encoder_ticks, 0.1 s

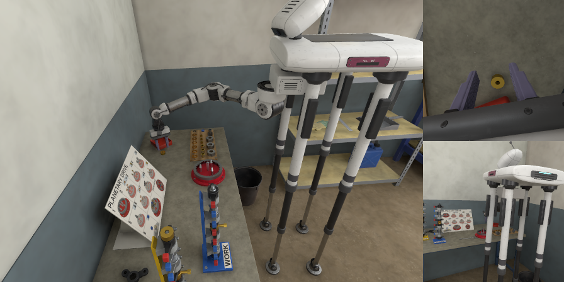R joints 45 90 -103 73 -82 78 -95, 836 -87 89, -5 6 -100, 85 52 -1, 47. Torso joints 655. Base. Camera 434 1014 845, 8 -84 -54, -100 -7 -3
2563,3071,876,2879,1119,2938,967,47,655,0,0,2048

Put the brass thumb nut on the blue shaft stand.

2550,3054,856,2801,1089,2914,916,47,655,0,0,2048
